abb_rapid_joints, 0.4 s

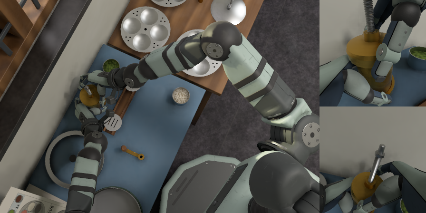R joints 117 9 29 92 2 13 10, 607 -5 99, 4 56 -82, 100 -7 0, 76, tips 12 -7 104, 20 81 107, 5 82 105, -9 34 51. L joints 91 20 52 85 6 24 -8, 607 -4 16, 11 -66 -74, -98 -18 1, 64, tips 12 -1 105, 19 -77 106, 6 -77 105, -9 -36 46. Torso joints 705. Base. Camera 252 125 1272, 13 -19 -97, -80 -61 1
T_ROB_R: MoveAbsJ [117.2,9.1,29.4,91.6,2.2,13.0,10.1], vmax, fine, tool0;
T_ROB_R: g_MoveTo 75.8;
T_ROB_R: Set_thumb [11.9,-7.0,104.2];
T_ROB_R: Set_index [19.8,80.6,106.9];
T_ROB_R: Set_middle [5.4,82.4,105.2];
T_ROB_R: Set_ring [-8.6,33.9,51.1];
T_ROB_L: MoveAbsJ [91.0,20.4,51.9,85.1,5.7,24.1,-8.2], vmax, fine, tool0;
T_ROB_L: g_MoveTo 63.8;
T_ROB_L: Set_thumb [12.3,-0.6,104.7];
T_ROB_L: Set_index [19.2,-76.6,105.7];
T_ROB_L: Set_middle [5.9,-77.4,105.1];
T_ROB_L: Set_ring [-8.7,-36.3,46.3];
Set_torso [704.6];
Set_base [0.0,0.0,0.0];

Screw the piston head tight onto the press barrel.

T_ROB_R: MoveAbsJ [108.6,10.7,25.3,69.5,-19.5,-21.1,-11.3], vmax, fine, tool0;
T_ROB_R: g_MoveTo 69.4;
T_ROB_R: Set_thumb [12.9,-1.0,104.2];
T_ROB_R: Set_index [19.8,80.8,104.8];
T_ROB_R: Set_middle [5.4,77.4,105.2];
T_ROB_R: Set_ring [-8.6,33.9,55.1];
T_ROB_L: MoveAbsJ [91.0,20.5,51.9,85.1,5.7,23.8,-8.1], vmax, fine, tool0;
T_ROB_L: g_MoveTo 48.3;
T_ROB_L: Set_thumb [14.4,-39.6,98.7];
T_ROB_L: Set_index [17.0,-57.8,104.9];
T_ROB_L: Set_middle [6.8,-57.3,102.0];
T_ROB_L: Set_ring [-8.7,-35.8,46.8];
Set_base [0.0,0.2,0.0];
